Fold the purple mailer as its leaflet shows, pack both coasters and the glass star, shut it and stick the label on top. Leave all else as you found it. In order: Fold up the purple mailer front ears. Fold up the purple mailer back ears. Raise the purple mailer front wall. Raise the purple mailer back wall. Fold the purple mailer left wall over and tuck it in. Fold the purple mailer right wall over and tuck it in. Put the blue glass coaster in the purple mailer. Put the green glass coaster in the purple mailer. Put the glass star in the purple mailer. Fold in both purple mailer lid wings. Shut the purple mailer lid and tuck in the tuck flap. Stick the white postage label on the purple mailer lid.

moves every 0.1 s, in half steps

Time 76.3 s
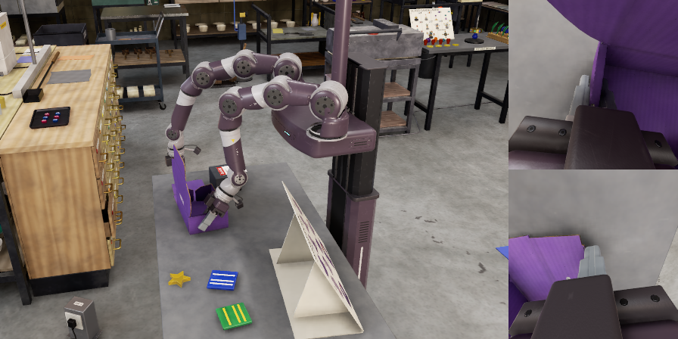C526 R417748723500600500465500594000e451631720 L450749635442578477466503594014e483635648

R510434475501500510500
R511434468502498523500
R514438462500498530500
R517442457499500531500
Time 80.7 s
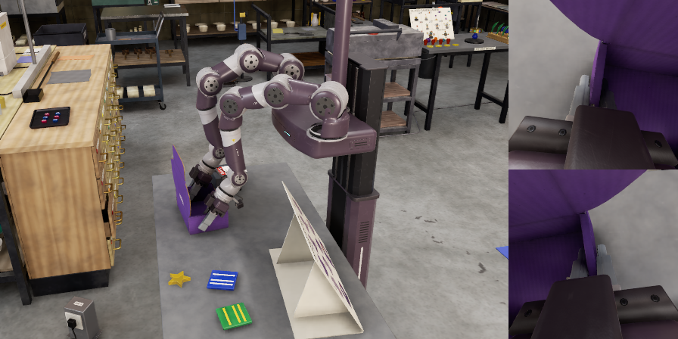C526 R431748686446583483466497594014e458632695 L450749635443579477466502594014e483635648

R499506501506500500493
R499506501504502502514
R500508497503502500500
R503510492501504499500
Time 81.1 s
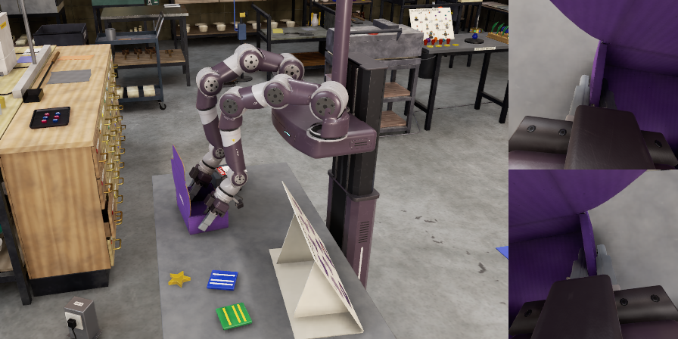C526 R431748686446583483466497594013e458632695 L450749635443579477466502594014e483635648

R503510492504500502500
R502510493508496503503
R496502498
R495500507506498503490
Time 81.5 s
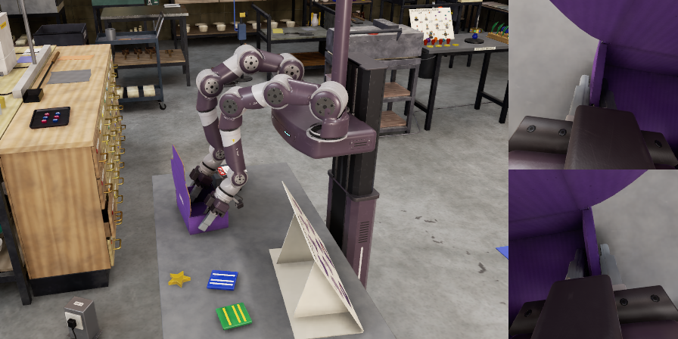C526 R432749685447583484465496593022e459633694 L450749635443579477466502594014e483635648

R495498507506500503490
R497498506503502503491
R497498503501502501492
R497496503501502501492
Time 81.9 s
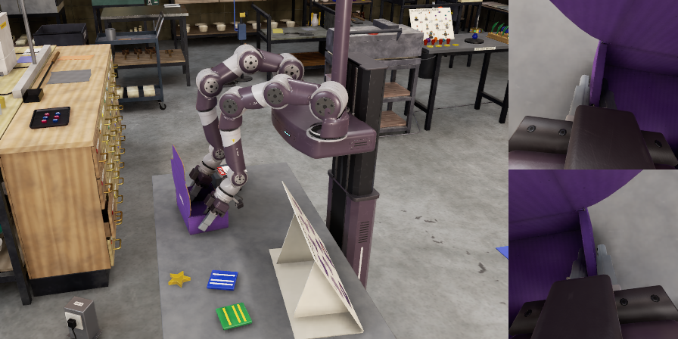C526 R431749686447583484465496594014e458632695 L450749635443579477466503594014e483635648

R497496500503502503493
R497498500504502502493
R496498501504502502493
hold
R496500501503502503504
R496502501503502506500
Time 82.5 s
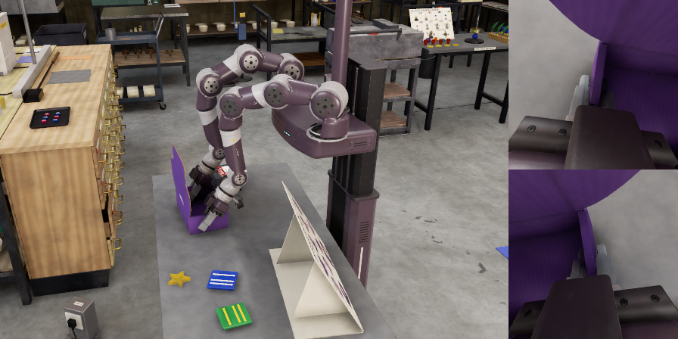C526 R431749686447583484465497594014e458632695 L450749635442579477466502594014e483635648

R497504500501502510506
R496506498501502513500
R497510500498502513506
R497512500497502514500
